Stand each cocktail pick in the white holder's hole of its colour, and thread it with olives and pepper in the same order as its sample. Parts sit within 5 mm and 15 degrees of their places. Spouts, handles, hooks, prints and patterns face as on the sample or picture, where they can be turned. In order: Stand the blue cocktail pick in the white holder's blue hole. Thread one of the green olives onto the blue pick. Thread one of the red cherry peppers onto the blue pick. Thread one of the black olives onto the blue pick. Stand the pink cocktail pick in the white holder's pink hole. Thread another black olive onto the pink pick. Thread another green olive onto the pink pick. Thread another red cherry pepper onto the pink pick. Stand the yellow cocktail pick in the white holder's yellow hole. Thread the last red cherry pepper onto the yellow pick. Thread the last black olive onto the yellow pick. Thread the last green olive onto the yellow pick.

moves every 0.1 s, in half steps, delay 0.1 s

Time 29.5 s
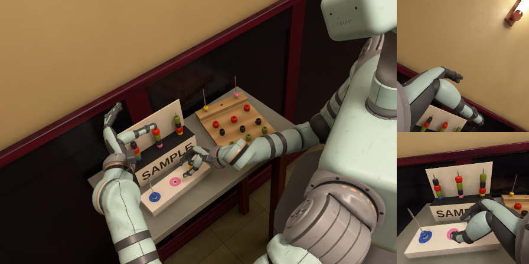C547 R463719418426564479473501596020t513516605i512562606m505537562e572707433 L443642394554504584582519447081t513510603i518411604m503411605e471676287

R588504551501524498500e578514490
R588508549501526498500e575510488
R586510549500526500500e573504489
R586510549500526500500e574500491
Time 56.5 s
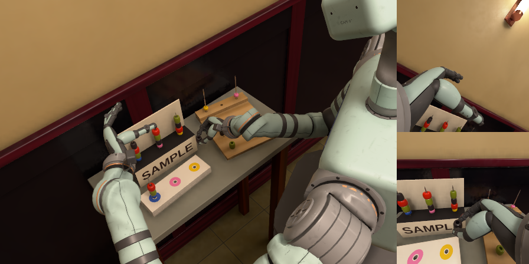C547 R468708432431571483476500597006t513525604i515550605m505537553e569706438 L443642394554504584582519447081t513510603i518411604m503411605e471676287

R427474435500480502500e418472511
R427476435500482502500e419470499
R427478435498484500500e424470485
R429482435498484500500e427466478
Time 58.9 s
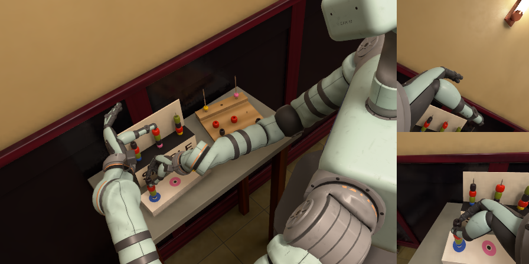C547 R435715403437571468455500589006t516525604i515550606m505537553e539693431 L443642394554504584582519447081t513510603i518411604m503411605e471676287

R502508500
hold
hold
hold
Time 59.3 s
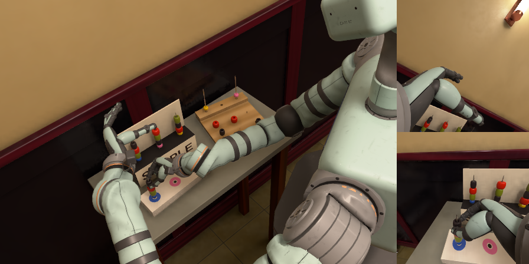C547 R435716403437571468455500589006t516525604i515550606m505537553e539693431 L443642394554504584582519447081t513510603i518411604m503411605e471676287

R502496501t500510497i500488496
R502494501t500504499i500496499
Rt500499500i500501500
R502496500i501501500
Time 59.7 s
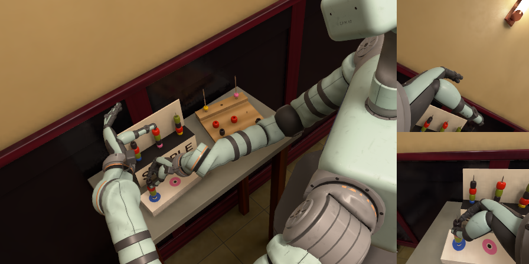C547 R435716403437571468455500589008t516524604i515551606m505537553e539693431 L442642394554504584582519447081t513510603i518411604m503411605e471676287

Rt500498500i500501500
Rt500498500i500502500
Rt500494500i500507499m500500501
Rt498492500i499510499m500499505
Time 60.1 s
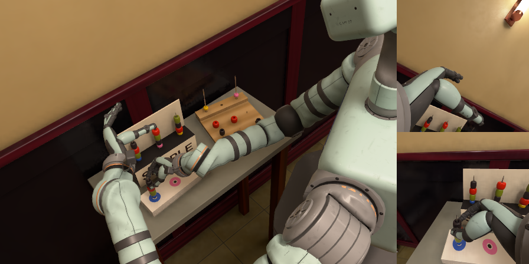C547 R435716403437571468455500589012t516521604i515554606m505537553e539693431 L443642394554504584582519447081t513510603i518411604m503411605e471676287

R510494506t498494500m500499506
R522490515t498498500i498505500m500499506
R540488531500502502500t498500500m500500505
R555488551500506502500
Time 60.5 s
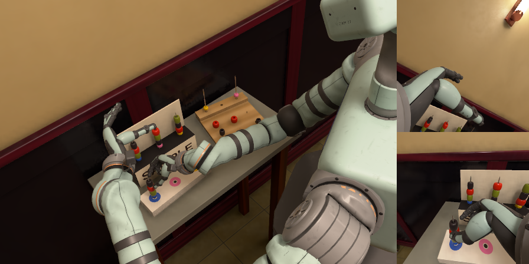C547 R440715406436570469456500590021t514516604i513562605m505536560e543695434 L442642394554504584582519447081t513510603i518411604m503411605e471676287

R563492565500512502500e556524536
R567496573500516502500e560522535
R566498577500520502500e562522528
R566500577500522502500e563520522
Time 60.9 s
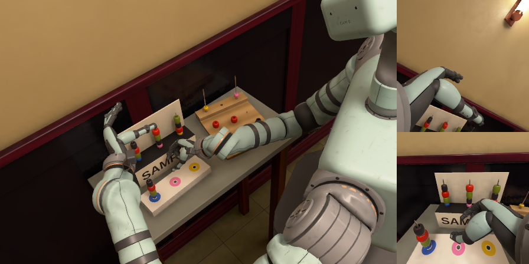C547 R453714422432570476466499594021t513516604i513563605m505536562e557701441 L443642394554504584582519447081t513510603i518411604m503411605e471676287

R566502577499522502500e564516518
R564504577500524502500e561514514
R564504577500526502500e556512511
R562504578500528502500e556510509
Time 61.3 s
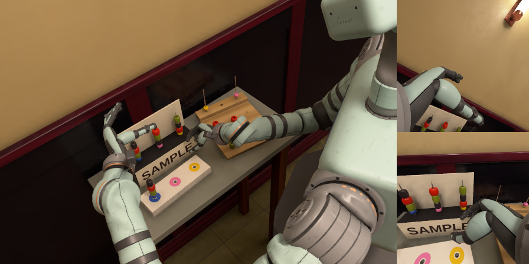C547 R467715439428568488483499599021t513516604i513563605m505536562e571704445 L443642394554504584582519447081t513510603i518411604m503411605e471676287

R562506578500528502500e553506506
R562508578500528502500e553504506
R562506578501528504500e550502504
R560506578501528504500e546502503
